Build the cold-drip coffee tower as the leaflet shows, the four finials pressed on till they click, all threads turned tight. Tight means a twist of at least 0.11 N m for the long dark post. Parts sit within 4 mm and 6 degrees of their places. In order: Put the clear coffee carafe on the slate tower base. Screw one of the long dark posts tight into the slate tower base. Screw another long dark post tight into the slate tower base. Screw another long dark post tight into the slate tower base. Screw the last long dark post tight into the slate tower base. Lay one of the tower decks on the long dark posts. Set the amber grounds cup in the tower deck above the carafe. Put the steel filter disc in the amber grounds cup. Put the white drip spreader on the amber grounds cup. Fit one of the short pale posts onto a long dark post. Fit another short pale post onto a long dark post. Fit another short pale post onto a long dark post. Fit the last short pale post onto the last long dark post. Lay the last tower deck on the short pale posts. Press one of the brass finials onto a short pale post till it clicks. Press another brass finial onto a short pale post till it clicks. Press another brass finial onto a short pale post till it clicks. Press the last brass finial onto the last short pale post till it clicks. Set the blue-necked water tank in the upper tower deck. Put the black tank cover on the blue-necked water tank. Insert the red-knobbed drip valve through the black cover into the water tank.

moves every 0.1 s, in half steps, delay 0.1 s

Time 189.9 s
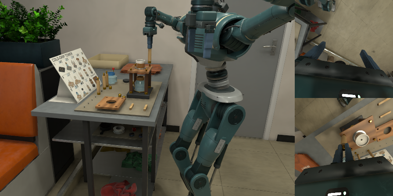C520 R505559641499600500460500408009e555525694 L543533444499600499524500403110e617492441

R502508499
R500510500
R500510500
R500508500
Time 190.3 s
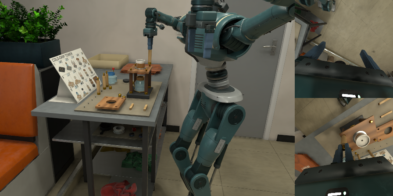C520 R505561641499600501460500408009e556525694 L543533444499600499524500403110e617492441

R500496500
hold
hold
hold
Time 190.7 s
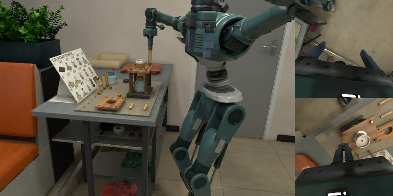C520 R505561641499600500460500408009e556524694 L543533444499600499524500403110e617492441

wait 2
R500492500
R500486500
hold
R500498500502500499500
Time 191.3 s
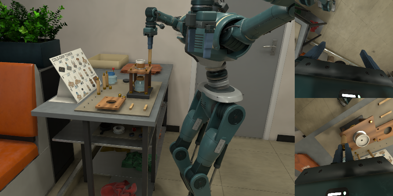C520 R505559641499600500460500408009e556524694 L543533444499600499524500403110e617492441

hold
hold
hold
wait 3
R497502500
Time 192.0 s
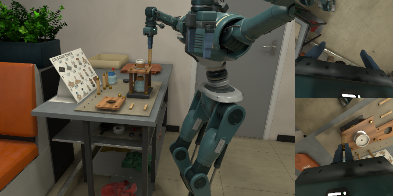C520 R505559641499600501460501408009e555524694 L543533444499600499524500403110e617492441

R497506500
R497508500
R500510500
R502510499
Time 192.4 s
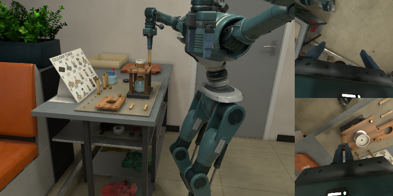C520 R504560641499600501460501408009e555524694 L543533444499600499524500403110e617492441

R500500500
hold
hold
hold
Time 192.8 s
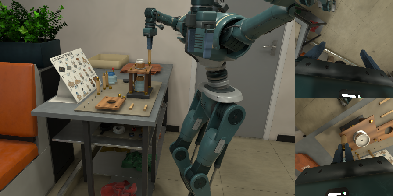C520 R504560641499600501460501408009e555524694 L543533444499600499524500403110e617492441

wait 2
R502494499497500500500
R503488500
R501490502500500500500
hold
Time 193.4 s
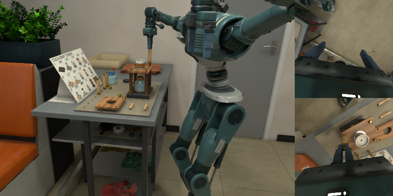C520 R505559641499600500460500408009e555524694 L543533444499600499524500403110e617492441

hold
hold
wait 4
R500504503
R500506503
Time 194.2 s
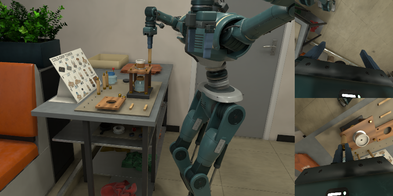C520 R505559641499600500460500408009e555524694 L543533444499600499524500403110e617492441

R501508502
R501510502
R500510500
R500500500
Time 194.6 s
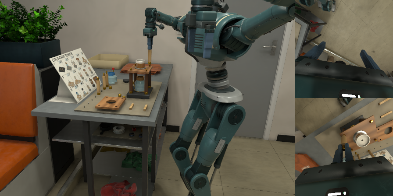C520 R505560641499600500460500408009e556524694 L543533444499600499524500403110e617492441

hold
hold
hold
hold
hold
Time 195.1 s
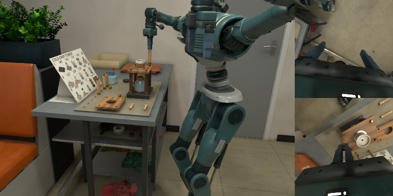C520 R505560641499600500460500408009e556524694 L543533444499600499524500403110e617492441

R500494497
R500488497
hold
hold
hold
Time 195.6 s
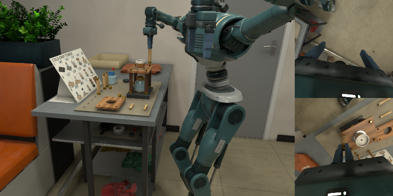C520 R505559641499600500460500408009e555524694 L543533444499600499524500403110e617492441

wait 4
R500500500499500498500
R500502500
R500506500500500497500
R500508500
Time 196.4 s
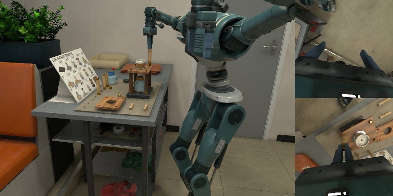C520 R505559641500600500460500408009e555524694 L543533444499600499524500403110e617492441

R500510500
R500510500
R500510500
R500510500
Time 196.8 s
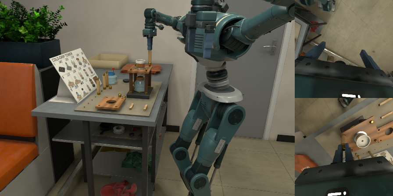C520 R505561641501600500460500408009e555524694 L543533444499600499524500403110e617492441

R500510500
R500508500
R500508500
R500510500
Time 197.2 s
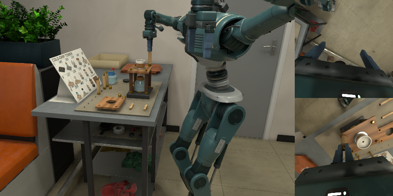C520 R505564641501600500460500408009e556524694 L543533444499600499524500403110e617492441

R502508499
R500500500
hold
hold
